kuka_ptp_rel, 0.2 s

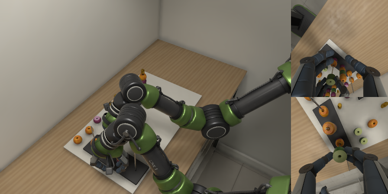R joints -29 39 91 19 -94 157, 604 109 167, 0 0 -100, -51 -86 0, 26, tips 0 -22 145, 12 20 147, -12 22 146. L joints -5 27 120 -23 -111 -160, 564 219 193, 0 0 -100, 87 50 0, 27, tips 0 23 145, 12 -22 146, -12 -21 146. Torso joints 588. Base. Camera 300 519 900, 30 -63 -71, -90 -43 0

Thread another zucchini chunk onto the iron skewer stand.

R: PTP_REL {A1 0.04, A2 -2.44, A3 -1.40, A4 0.02, A5 3.61, A6 -1.29}
R: GRIP(11.1)
